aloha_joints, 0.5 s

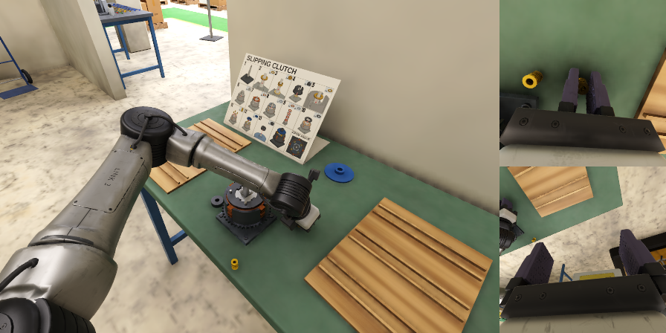R joints 129 7 -104 65 -52 99 -123, 534 1 392, 0 0 -100, 0 -100 0, 94. L joints 96 62 -113 112 -119 64 73, 534 349 23, 41 10 -91, 23 -97 0, 15. Torso joints 258. Base. Camera 204 72 566, 39 65 -65, 86 -52 0
[1.679, 1.084, -1.965, 1.963, -2.076, 1.110, 1.272, 0.16, 2.244, 0.126, -1.809, 1.142, -0.908, 1.730, -2.153, 1.00, 0.258, 0.000, 0.000, 0.000]

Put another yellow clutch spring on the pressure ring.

[1.704, 1.097, -1.952, 1.973, -2.043, 1.123, 1.224, 0.08, 2.244, 0.126, -1.809, 1.141, -0.908, 1.729, -2.153, 1.00, 0.258, 0.000, 0.000, 0.000]
